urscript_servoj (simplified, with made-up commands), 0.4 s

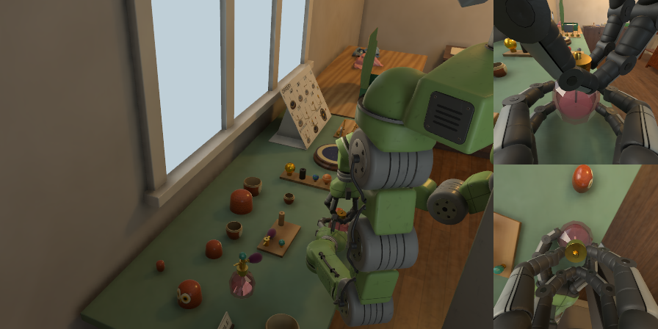R joints -14 -25 58 73 128 137 -91, 415 -117 916, -3 -2 -100, -60 -80 3, 25, tips 18 -20 146, 18 21 146, -18 5 145, -18 -4 145. L joints -27 -13 6 79 97 -36 1, 428 -124 856, 48 -83 -29, -86 -50 -1, 60, tips 19 38 146, 18 -38 147, -18 -38 146, -18 39 145. Torso joints 809. Base. Camera -319 790 1766, 70 -50 -51, -57 -82 2
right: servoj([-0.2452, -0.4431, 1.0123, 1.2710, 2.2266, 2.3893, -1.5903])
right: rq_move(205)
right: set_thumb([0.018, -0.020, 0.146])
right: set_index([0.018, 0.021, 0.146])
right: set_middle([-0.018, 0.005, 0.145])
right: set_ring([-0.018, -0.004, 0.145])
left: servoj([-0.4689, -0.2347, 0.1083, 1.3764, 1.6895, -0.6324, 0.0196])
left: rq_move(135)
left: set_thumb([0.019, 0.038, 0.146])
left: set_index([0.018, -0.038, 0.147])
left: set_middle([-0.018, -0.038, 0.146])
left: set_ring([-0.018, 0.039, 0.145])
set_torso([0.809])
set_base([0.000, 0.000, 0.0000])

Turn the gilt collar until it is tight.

right: servoj([-0.2280, -0.2959, 0.8258, 1.3576, 2.2014, 2.4716, -0.7155])
right: rq_move(236)
right: set_thumb([0.018, 0.007, 0.133])
right: set_index([0.018, -0.017, 0.125])
right: set_middle([-0.018, -0.029, 0.121])
right: set_ring([-0.018, 0.030, 0.120])
left: servoj([-0.4686, -0.2308, 0.1006, 1.3694, 1.7048, -0.6331, 0.0045])
left: rq_move(165)
left: set_thumb([0.018, 0.010, 0.138])
left: set_index([0.023, 0.003, 0.132])
left: set_middle([-0.013, 0.004, 0.133])
left: set_ring([-0.013, -0.004, 0.132])
